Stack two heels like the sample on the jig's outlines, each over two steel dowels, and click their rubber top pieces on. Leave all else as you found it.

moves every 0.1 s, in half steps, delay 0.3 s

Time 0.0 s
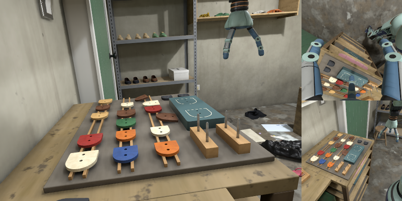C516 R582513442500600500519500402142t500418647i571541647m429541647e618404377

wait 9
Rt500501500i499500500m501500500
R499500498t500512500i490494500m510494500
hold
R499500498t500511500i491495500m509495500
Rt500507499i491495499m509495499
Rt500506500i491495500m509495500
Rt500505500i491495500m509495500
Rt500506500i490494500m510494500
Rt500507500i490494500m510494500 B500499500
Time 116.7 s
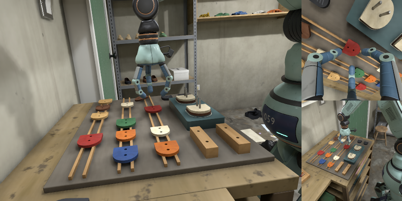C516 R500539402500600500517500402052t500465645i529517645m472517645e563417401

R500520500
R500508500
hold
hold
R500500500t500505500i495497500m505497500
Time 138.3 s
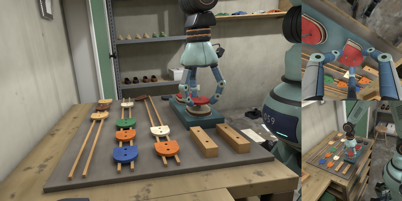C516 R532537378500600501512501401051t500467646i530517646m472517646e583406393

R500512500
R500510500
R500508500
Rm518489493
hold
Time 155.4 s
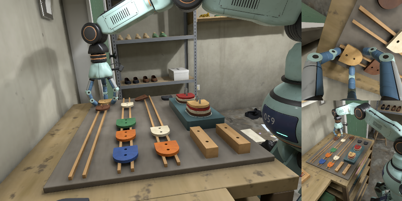C516 R451549435500600500513500401061t500461647i533519647m467520646e533462419

Rt500512500i489494500
Rt500509500
Rt500505498i492495497m506496498
Rt500510495i485490493m514491494
Rt500515493i479487489m520488490
Ri480488490m520489491
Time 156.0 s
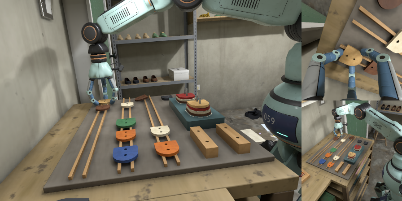C516 R451549435500600500513500401050t500468648i528517648m471517648e533462419

Ri481489491
hold
hold
R500490500
R502476499
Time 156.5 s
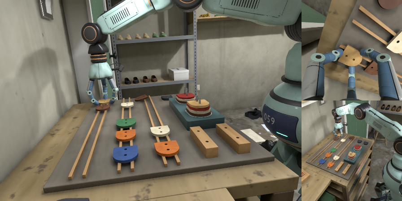C516 R451549435500600500513500401048t500468646i527516646m472516646e533462419

R506454499
R517436494
R541430484
R567436474
R586450467
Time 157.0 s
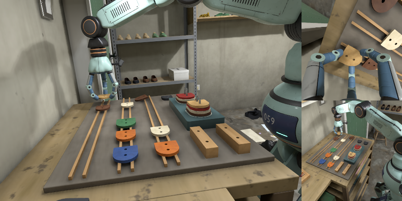C516 R453540435500600500513500401048t500468646i527516646m472516646e536455418

R596466465
R598482464
R599490461
R599494461
R600498463
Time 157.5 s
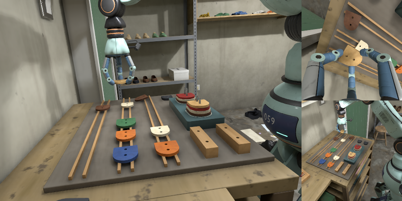C516 R476528426499600500513500401048t500468646i527516646m472516646e554427412

R602500462
R602500462
R600500463
R598502464
R594502465
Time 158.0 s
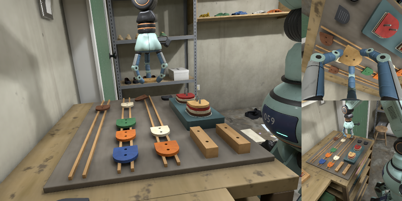C516 R504527416499600500513500401048t500468646i527516646m472516646e572411406

R583506469
R554512478
R528518489
R510512497499502498500
hold
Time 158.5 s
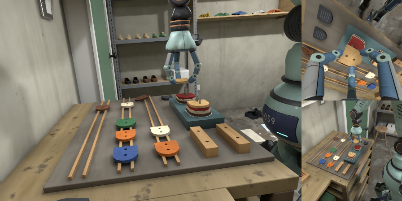C516 R527529408499600500513500401048t500468646i527516646m472516646e588403402

R500500500
hold
hold
R500504500500498500500
R500508500500496500500
R500510500500496500500
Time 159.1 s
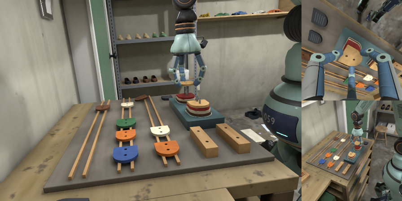C516 R528530407500600500512500401048t500468646i527516646m472516646e587403402

R503510501500496500500
R503512501
R500512500
R498510501
R500510500
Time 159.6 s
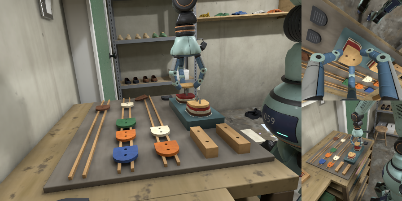C516 R528533408500600500515500401048t500468646i527516646m472516646e585404402

R500512500
R500512500
R500512500
R500514500
R500514500
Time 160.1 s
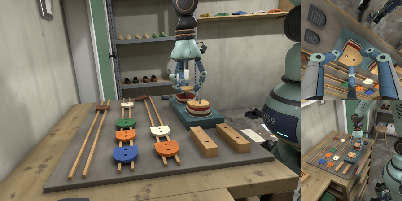C516 R528535408500600500515500401048t500468646i527516646m472516646e583405403

R500512500
R500512500
R500512500
hold
hold
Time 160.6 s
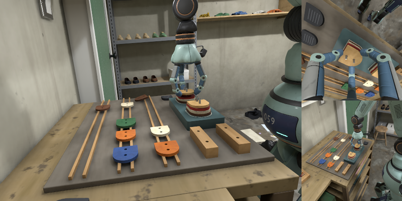C516 R528538408500600500515500401048t500468646i527516646m472516646e581406403

hold
Rt500508498i490494497m510495497
Rt500499500i499500500m501500500
Rt500498500i502501500m498501500
Rt500496500i503502500m497502500
Rt500493500i507504500m494503500
Rt500493500i508504500m493504500
Rt500496500i505503500m496502500
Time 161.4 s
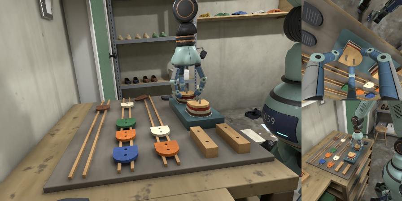C516 R528539408500600500515500401052t500466646i529517647m470517646e580407403

Ri502501500
hold
hold
R500494500
R500484500
R500468500500502500500
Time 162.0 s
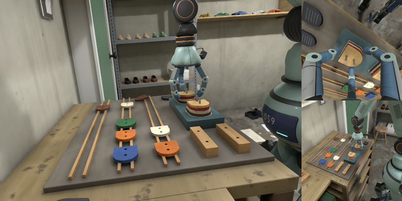C516 R528539408500600500515500401066t500459646i536521647m464520646e580407403

R498450501500504500500
R486446509501514497500
R471456523502526495500
R449472538503540492500
R431488551503554492500
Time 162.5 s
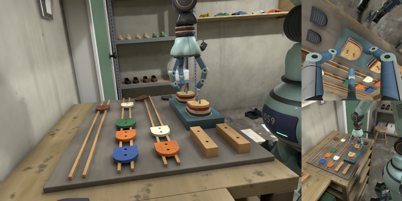C516 R527529408500600500510500401066t500459646i536521647m464520646e587404402

R421498558505560491500
R420500559506562490500
R420500559508562489500
R422502560509562491500
R422502560511562490500
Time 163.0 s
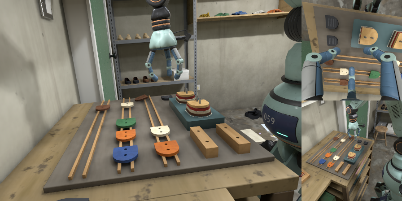C516 R509525422509600501462505408066t500459646i536521647m464520646e572411408

R420502561512562492500
R428512553513554494500
R444528545511540495500
R464534531505524497500
R485530514503510501500
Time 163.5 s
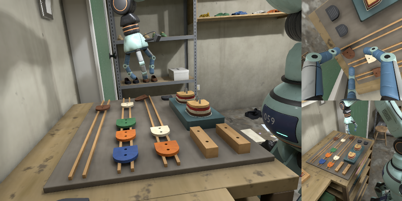C516 R488527438520598502419518444066t500459646i536521647m464520646e552429416

R495518504503504501500
R500508500
hold
hold
hold
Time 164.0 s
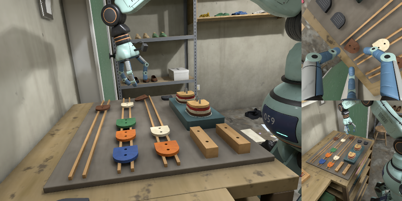C516 R483533442522597503413521455066t500459646i536521647m464520646e546437419

R502510499t500505500i496498500m504498500
R504524498
R506538499498498501500i496498500
R509546500t500503499i496497499m504498499
R509548500499500503500t500513497i483490495m516491495
R509542500t500504499i494497499m505497499
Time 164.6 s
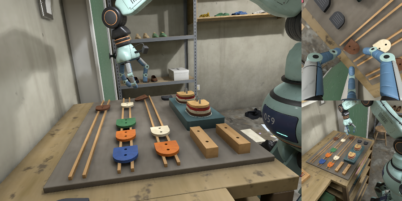C516 R484537442522598503413521455059t500463646i533519647m467519646e546438419

R507530501t500512497i486492495m514492496
R504518500t500493502i508505503m493504503
R503510501
R500504500i510506503
Ri509505502m493504502
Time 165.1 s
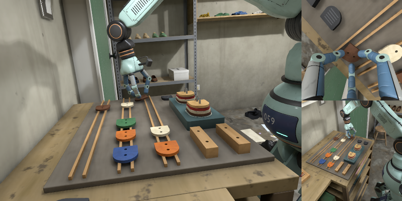C516 R486547442521598502413519454038t500472645i522513644m477513644e545440420

Ri504502501
Rt500506500i495497500m505497500
Rt500512500i490494500m511494500
Rt500512500i489494500m511494500
Rt500501500i499499500m503498500
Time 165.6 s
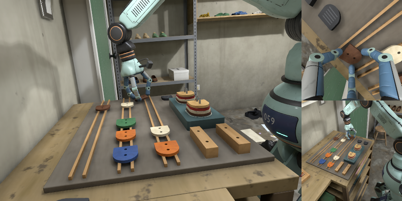C516 R486548442520598502413519454054t500465647i531518647m470518647e544440420

Rt500505497i492495496m507495496
Rt500504497
Rt500509497i489494496m510494496
Rm509496498
Rt500507499i490495497m510495497
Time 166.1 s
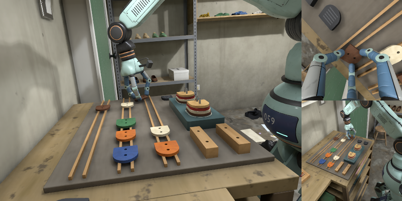C516 R486548442520598503413519454043t500471647i526515647m474515648e544440420

Rt500507498i489494496m511494496
Rt500508498i488493496m512493496
R503502501t500509497i487493495m513493495
R503494501t500510496i485492494m514492494
R502484499t500511496i484491493m515491493
R502460499498496501500i483491493m516490493
R505440496498488501500t500512495i482490492m517490492
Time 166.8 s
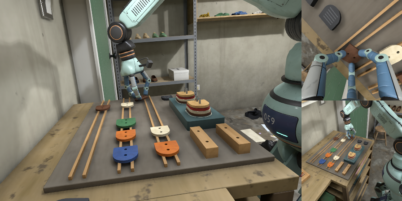C516 R486547442521598503413519454036t500475646i524513646m477513647e545440420

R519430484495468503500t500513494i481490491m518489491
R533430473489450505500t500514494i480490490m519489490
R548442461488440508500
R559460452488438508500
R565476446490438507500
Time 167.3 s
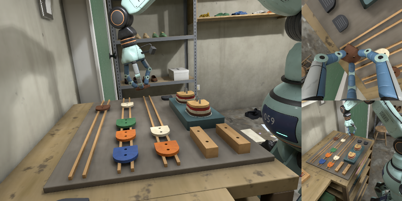C516 R490532438517598502425514435036t500475646i524513646m477513647e553428417

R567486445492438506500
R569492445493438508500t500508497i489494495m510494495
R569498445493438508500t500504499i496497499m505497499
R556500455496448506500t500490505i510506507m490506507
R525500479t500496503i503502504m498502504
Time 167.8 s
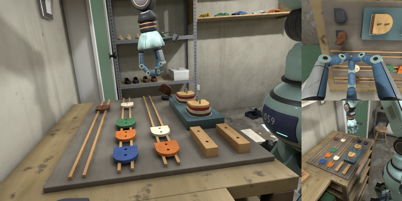C516 R508525424508600501474503403001t500489640i506503638m494503638e572412409

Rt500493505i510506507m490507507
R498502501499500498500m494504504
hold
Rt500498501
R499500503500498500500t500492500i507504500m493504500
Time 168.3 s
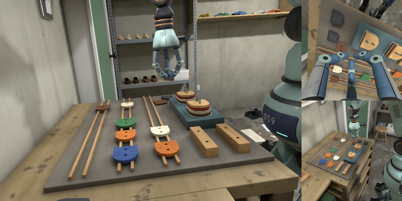C516 R515525419505600501497501400018t500482646i515508646m486508646e578407406

R494500510500492500500t500480500i517510500m483510500
R486500518498480501500
R480502523497460504500
R477506527497446504500
R480512527499440503500
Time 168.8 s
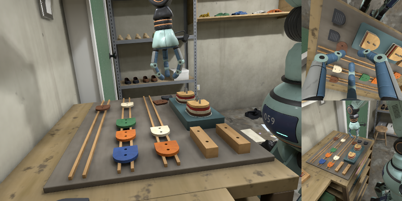C516 R514525420505600501502501400043t500469647i526514647m475514647e578408406

R481518525499440503500
R485524520499440503500
R489528514499446503500
R493526508499462503500
R497522504499480503500
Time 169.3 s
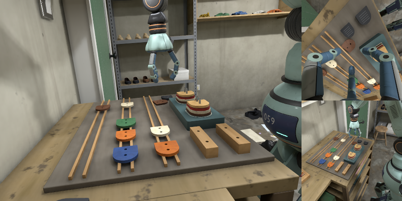C516 R508529427502600500556499417061t500461647i534519647m467519647e572411410

R500512500501492502500
hold
R500500500500500500500
hold
hold
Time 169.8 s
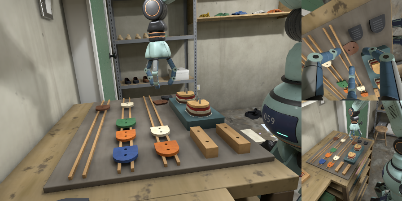C516 R507534428500600500571500430061t500461647i534519647m467519647e570413411

R502512499t500502499i497499499m503499499
R503524496t500507498i490495497m510494497
R502538495t500504500i495497499m505497499
R500546496t500509498i488493497m512493497
R501548497t500497502i504502502m495503502
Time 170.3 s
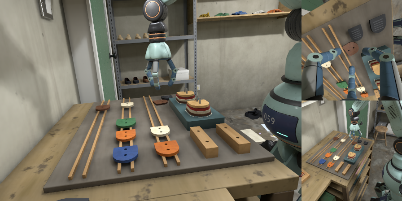C516 R507536428500600500571500430059t500462646i533519646m468519646e569413411

R500544500t500496501
R500532500
R500518500
R500508500
hold
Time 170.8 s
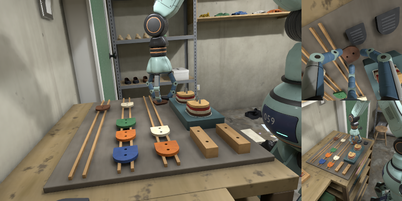C516 R507548427500600500571500430055t500464647i530517647m470518647e562419412

hold
Rt500506500i494497500m506497500
Rt500512500i489494500m511494500
Rt500512500i489494500m511494500
Rt500501499i495497499m502498499
Rt500508497i490494496m511492495
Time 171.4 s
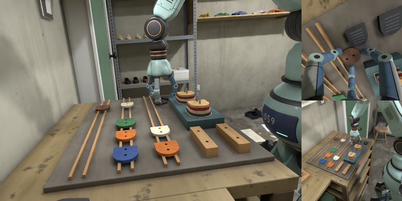C516 R507549427500600500571500430053t500465647i529517647m470518647e561419413

Rt500508497i491494496m512492495
R500504500t500510497i490494496m513492495
Rt500511497i489494496m514491495
Rt500512497i488493495m514490495
Rt500513496i487492494m515489494
Ri486492494m516488493
Rt500514495i485491493m517488492
Rt500515495i484490493m518487492
Rt500516494i483490492m520486491
Rt500517494i481489491m521486490
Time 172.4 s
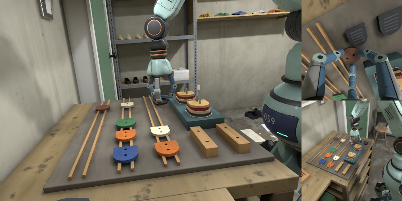C516 R507549427500600500571500429042t500470647i523513647m475517647e562419412

hold
Rt500518493i480489490m522485489
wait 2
R500496500
R500484500
R500462500500510500500
R502444499500524500500
R502442499500540500500
R503448496500554500500
R505450496497562499500
R505452493497564499500
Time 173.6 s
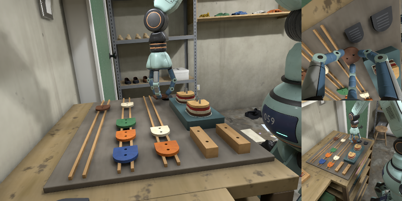C516 R508540427500600500562500421042t500470647i523513647m475517647e568414411

R510458489500564500500
R518464482500562500500
R525478474499562498500
R532494469499562498500
R534500466499564498500
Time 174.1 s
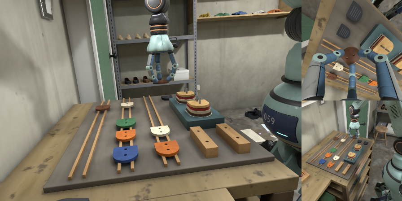C516 R510527425500600500507500400042t500470647i523513647m475517647e577408408

R534502466499564498500
R534500466499564498500
R534500466499564498500
R537504462499560498500
R536508465497552499500
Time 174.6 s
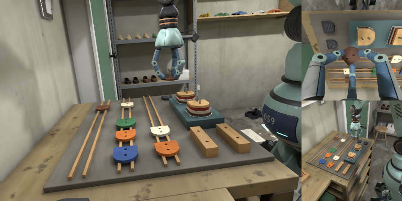C516 R518525417500600499455500411042t500470647i523513647m475517647e583405405

R527514474497532499500
R515516486500512500500
R506510495
hold
R500500500
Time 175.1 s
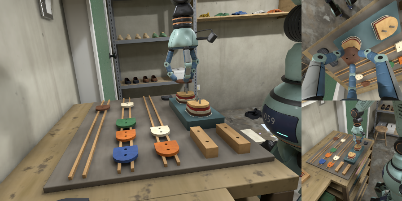C516 R527527408500600498418499443042t500470647i523513647m475517647e589403402

hold
hold
R498504501500502500500
R499508498500504500500
R499510498
R500510500
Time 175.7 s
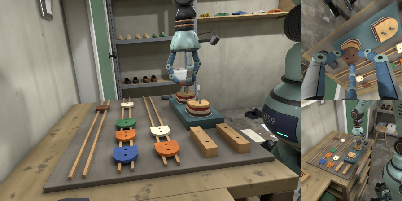C516 R528528407500600499417500444042t500470647i523513647m475517647e588403402

R500510500
R500510500
R500512500
R500512500
R500512500
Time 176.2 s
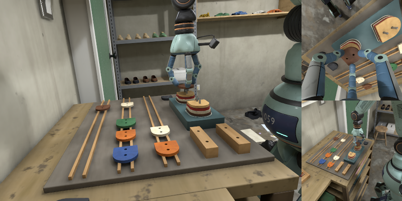C516 R528531407500600499416500445042t500470647i523513647m475517647e586404403

R500512500
R500512500
R500512500
R500512500
R502512499
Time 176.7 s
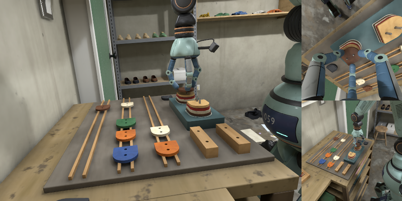C516 R528534407500600499416500445042t500470647i523513647m475517647e584405403

hold
R500504500
R500504500
hold
R500500500
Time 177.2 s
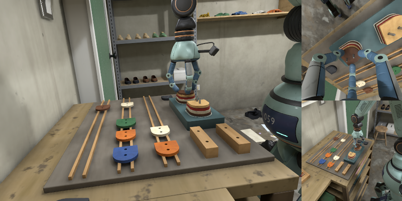C516 R528535407500600498416499445042t500470647i523513646m475517647e583405403

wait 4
Rt500513495i485492493m517488492
Rt500502498i498499498m504495497
Rt500492500i509505500m493501499
Rt500490500i512507500m490503499
Rt500489501i513507501m489504500
Rt500495500i507504500m494503500
hold
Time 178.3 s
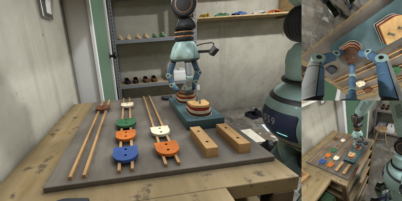C516 R528536407500600499417500445046t500467646i525514646m473517646e583405403

hold
Rm501500500
hold
R500492500
R500482500
R494466501500502500500
R484456503500504500500
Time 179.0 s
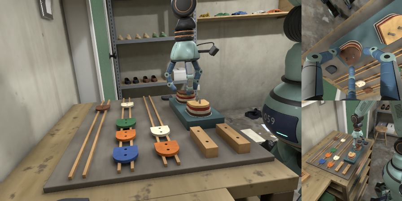C516 R528535407500600499417500445064t500460646i535520646m465520646e583405403

R459462507500512500500
R433478508502522499500
R418490509502528499500
R416498510500532500500
R421500511500534500500
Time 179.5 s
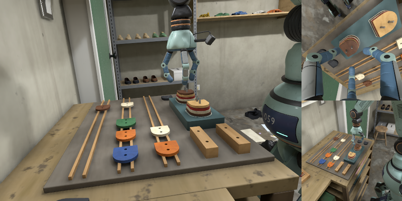C516 R521526408500600499413500451064t500460646i535520646m466520646e584405403

R421500511501534502500
R418500511501534502500
R418500509501534502500
R420500510501534502500
R420500510500534500500
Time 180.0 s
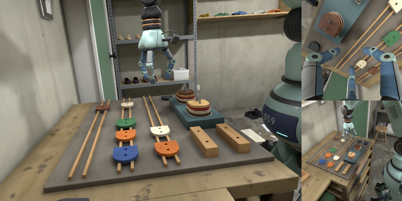C516 R499525411501600499402501480064t500460646i535520646m466520646e568414405

R420500510500534500500
R418502511501534502500
R418502511501532502500
R420502510501532502500
R422512509501530502500
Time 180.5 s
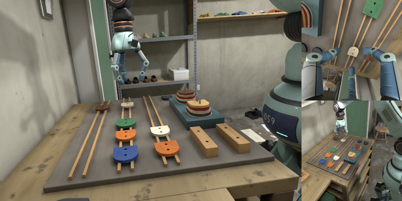C516 R476525413501600499401501513064t500460646i535520646m466520646e553427407

R428524508501522502500
R450528506501514502500
R477526502
R494516501
hold
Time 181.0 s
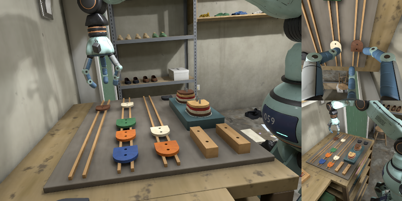C516 R456529416501600500407501538064t500460646i535520646m466520646e539446409

hold
hold
R499512498t500502500i497499500m502498500
R499528498t500511498i486492497m513492497
R498542496t500505499i494496499m506496499
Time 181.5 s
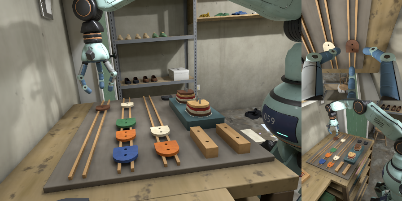C516 R454532416501600500408500539064t500460646i535520646m466520646e538448409

R498550496t500515496i483490494m517490494
R501552497t500495501i506504502m494503502
R502550499
R500536500
R500522500m495503501
